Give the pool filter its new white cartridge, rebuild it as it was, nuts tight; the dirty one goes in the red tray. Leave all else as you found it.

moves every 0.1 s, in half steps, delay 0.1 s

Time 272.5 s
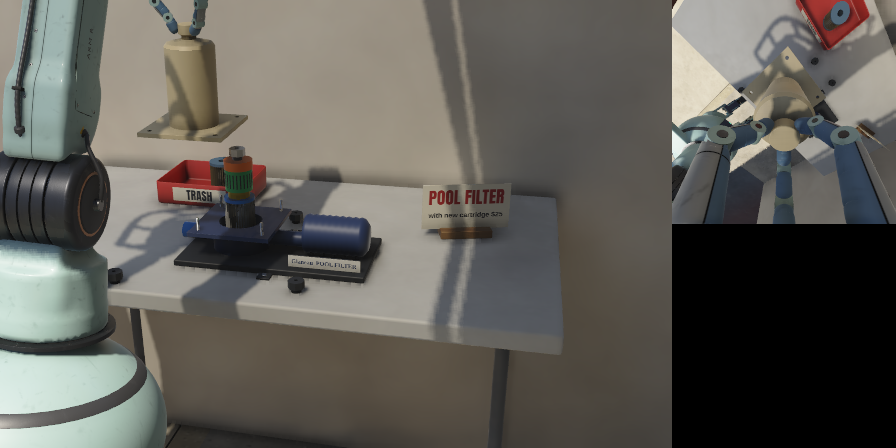C523 R439553606499600501599500512029t500479646i519511646m480512646e421503522

R582510482
R559538488
R529570494
R507592498
R498600499
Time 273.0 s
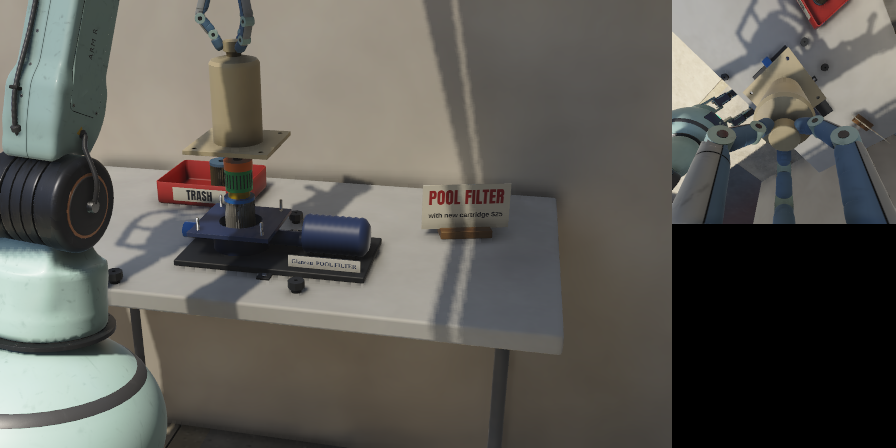C523 R456561602499600500599501511029t500479646i519511646m480512646e425504522

R498598499
R500582500
R500564500
R498538499
R498522499
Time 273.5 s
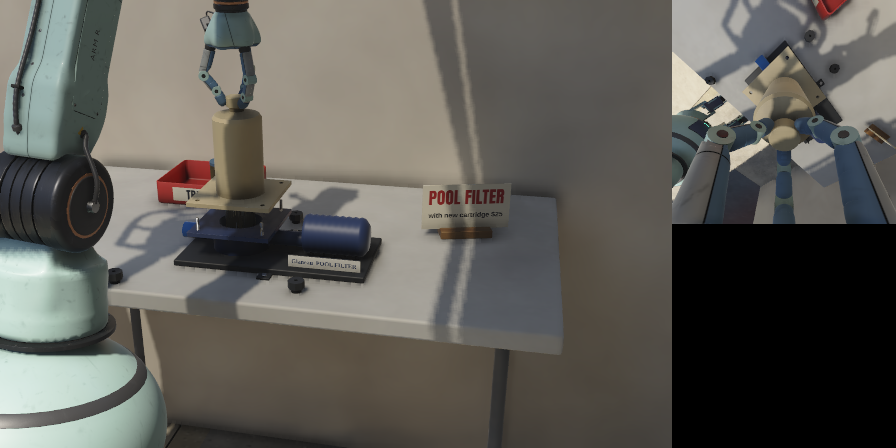C523 R456585602500600500599500512029t500479646i519511646m480512646e426504523

hold
hold
hold
hold
R498504499500502500500
R496512499
